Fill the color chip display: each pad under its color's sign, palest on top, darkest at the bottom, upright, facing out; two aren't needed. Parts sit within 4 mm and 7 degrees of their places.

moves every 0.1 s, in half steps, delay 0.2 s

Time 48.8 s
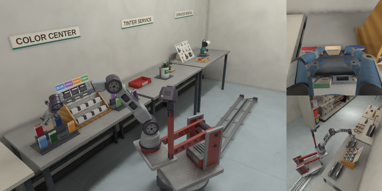C524 R325686575448575541561500579055t518464646i518535647m482535646r482466646e448623572

hold
hold
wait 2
R496510503502500502500
R493522505
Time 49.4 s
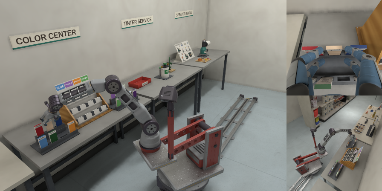C524 R325687574448575540561500579055t518464646i518535647m482535646r482466646e448623572

R491528508
R491526508
R493520505
R494514503
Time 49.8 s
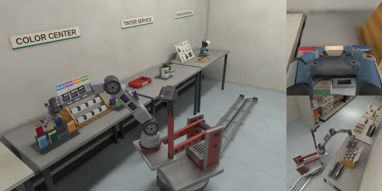C524 R323692576447574541561500579055t518464646i518535647m482535646r482466646e446624572

R498506502
hold
hold
hold
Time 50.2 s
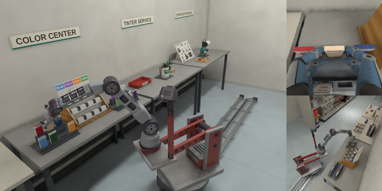C524 R322694576447574541561500579055t518464646i518535647m482535646r482466646e445625572

Rt500503500i500496500m500497500r500503500
Rt500507500i500493500m500493500r500507500
Rt500509500i500490500m500490500r500510500
R500500500500498498500t500511500i500493500m500489500r500511500
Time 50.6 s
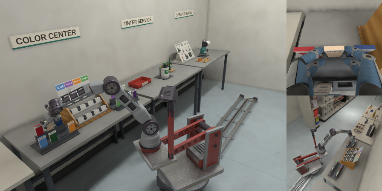C524 R322694576447574541561500579049t518467646i518532647m482533647r482468646e445625572

Rt500498500i500500499m500489500r500510500
Rt500511497i500480494m500486495r500514495
Rt500524492i500462485m500472487r500527487
R500498500498502498500t500534485i500453476m500465478r500535478
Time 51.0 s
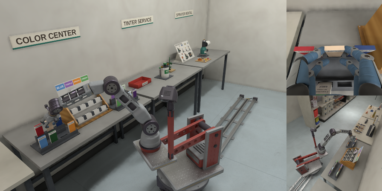C524 R322693576447575540561500580046t518469647i518531647m482519646r482482645e445625572

R500480500i500454477m500475485r500525485
R498458502500500500500t501537484i500451476m500478488r500522488
R494436511t501536485i500451475
R488424526
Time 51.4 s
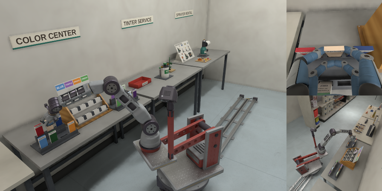C524 R322689576448575540561500579043t518471646i518530646m482505639r482495639e445624573

R494420548498500498500
R505424566
R520432580497500496500
R533446586497500494500
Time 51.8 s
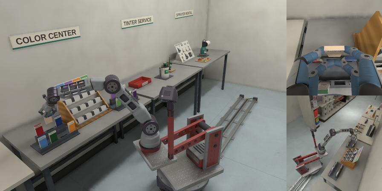C524 R322673586448576539561500579043t519471646i518530646m482505640r482495640e447622577

R544456590497500494500
R550466593495500495500
R552470592495502493500
R550468591495502493500
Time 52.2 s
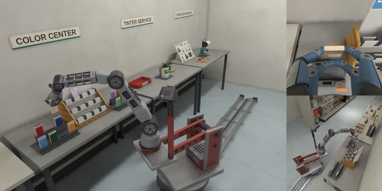C524 R330663605451579537561500579043t519471646i518530646m482505640r482495640e455617585

R550470591494500491500
R552468592494500491500
R552470590494500491500
R552468590494500491500
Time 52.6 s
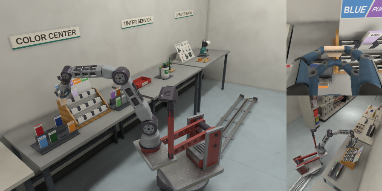C524 R341657624456583534561500579043t519471646i518530646m482505640r482495640e462614592

R550470593494500491500
R550470593495502493500
R550470591495502493500
R550470591495500495500
